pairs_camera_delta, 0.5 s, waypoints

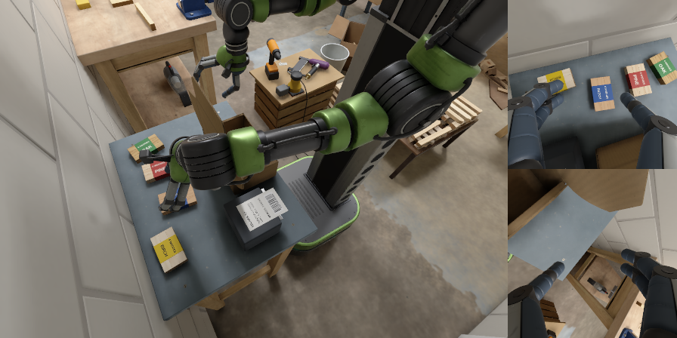R -131 -264 757, -62 40 68, -78 -40 -47, 82, tips 0 -50 145, 12 49 147, -12 49 147. L -199 41 563, -53 51 68, -16 -85 51, 83, tips 0 50 146, 12 -50 147, -12 -50 147. Base. Camera 662, 2 -53 -85

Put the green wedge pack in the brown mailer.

R: position x=-146 y=+19 z=+12 rotation rx=-20.8 ry=+18.5 rz=+12.4 grip=+1 thumb thumb_x=+0 thumb_y=+0 thumb_z=+0 index index_x=+0 index_y=+0 index_z=+0 middle middle_x=+0 middle_y=+0 middle_z=+0 | L: position x=-11 y=+9 z=+90 rotation rx=+2.2 ry=+0.9 rz=-15.2 thumb thumb_x=+0 thumb_y=+0 thumb_z=+0 index index_x=+0 index_y=+0 index_z=-1 middle middle_x=+0 middle_y=+0 middle_z=-1 | base forward=+0 left=+0 turn_left=+0.0
